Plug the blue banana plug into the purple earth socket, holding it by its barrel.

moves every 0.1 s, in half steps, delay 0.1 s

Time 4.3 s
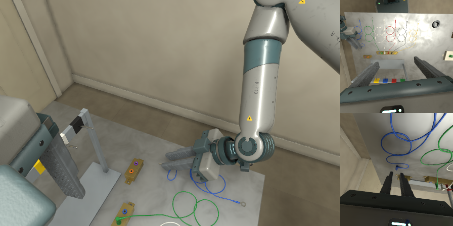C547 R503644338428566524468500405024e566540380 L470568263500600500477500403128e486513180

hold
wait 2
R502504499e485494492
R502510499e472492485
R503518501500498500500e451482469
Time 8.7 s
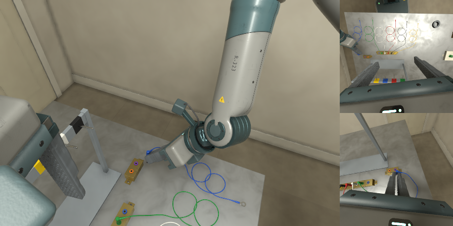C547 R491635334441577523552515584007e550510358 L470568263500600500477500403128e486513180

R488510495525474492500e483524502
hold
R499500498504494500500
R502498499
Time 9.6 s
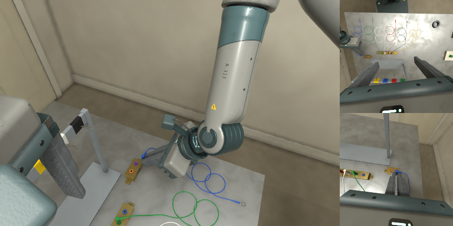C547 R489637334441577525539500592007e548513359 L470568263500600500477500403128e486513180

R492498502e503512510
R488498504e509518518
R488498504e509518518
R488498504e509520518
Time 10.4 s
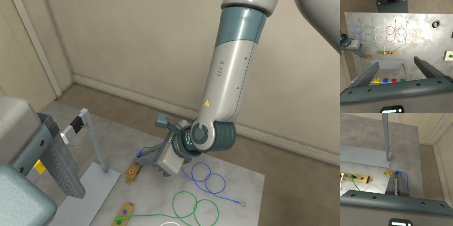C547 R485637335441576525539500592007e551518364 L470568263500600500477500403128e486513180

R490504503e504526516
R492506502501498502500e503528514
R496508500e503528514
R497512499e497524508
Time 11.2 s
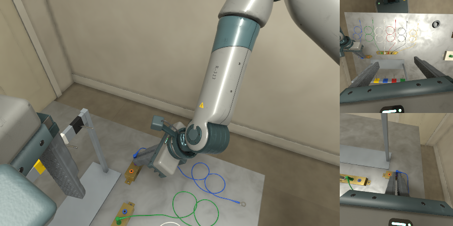C547 R483641336440576525538500592007e552525367 L470568263500600500477500403128e486513180

R501512497e491514500
R501514497e491514500
R502516499e494516501
R502518499
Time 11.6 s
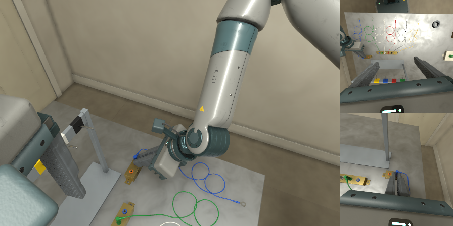C547 R483642336439575525538500592007e551527368 L471568263500600500477500403128e486513180

R504518498
R503518496
R503522496
R503526496
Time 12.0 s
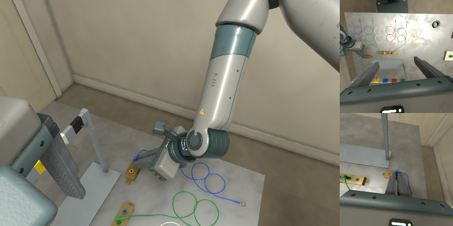C547 R483644336439574526539500592007e550529368 L471568263500600500477500403128e486513180

R503526496497500495500
hold
hold
hold
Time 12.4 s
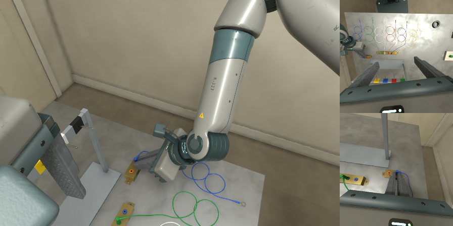C547 R483645336438574526539500592007e550530368 L471568263500600500477500403128e486513181

hold
R503508496
R503502496
R503498496
R503494496
hold
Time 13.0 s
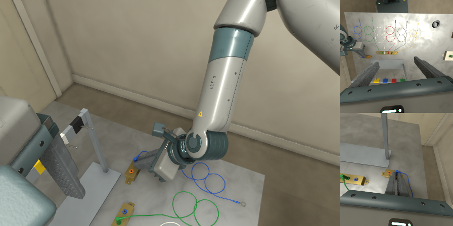C547 R483645336440576526539500592007e550529367 L470568263500600500477500403128e486513180

hold
hold
hold
R503492496
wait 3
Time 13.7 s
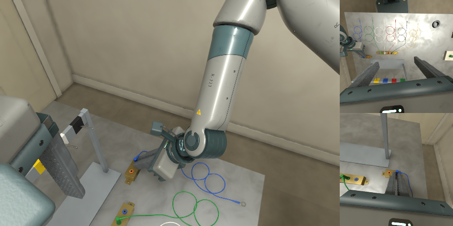C547 R483645336441576525539500592007e550528367 L470568263500600500477500403128e486513180

R501496497
R501498497501500502517
hold
hold
hold
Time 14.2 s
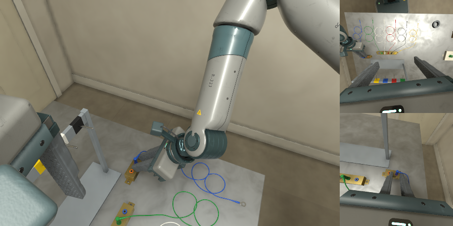C547 R483645336440576525539500592024e550528367 L470568263500600500477500403128e486513180

R504498498
R516486492
R530470485
R549442478
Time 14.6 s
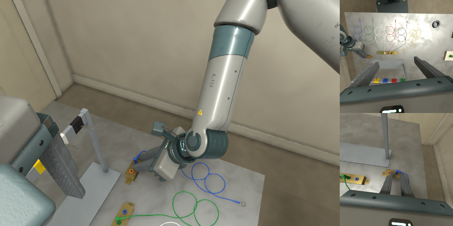C547 R485643335440576525539500592024e551527368 L470568263500600500477500403128e486513180

R557418476500500500514e546442506
R555406477
R544408480500500500525
R529426486e541448497
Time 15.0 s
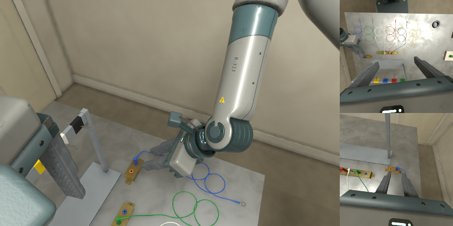C547 R494629332440576525539500592063e559517368 L471568263500600500477500403128e486513180

R517448489e530470503
R508472494e518490504
R504486498e508498503
hold
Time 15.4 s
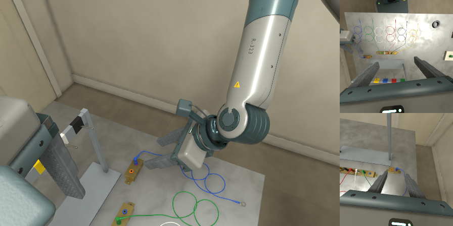C547 R495623331440576525539500592063e564513369 L470568263500600500477500403128e486513180

hold
hold
hold
hold
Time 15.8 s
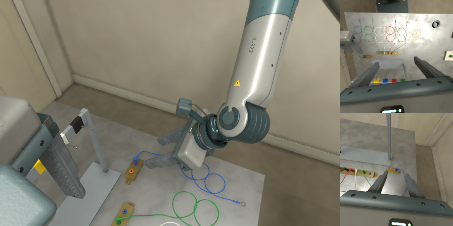C547 R495623331440576525539500592063e564513369 L470568263500600500477500403128e486513180

hold
hold
hold
hold
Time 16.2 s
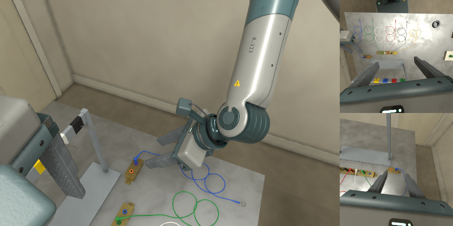C547 R495623331440576525539500592063e564513369 L470568263500600500477500403128e486513180

done
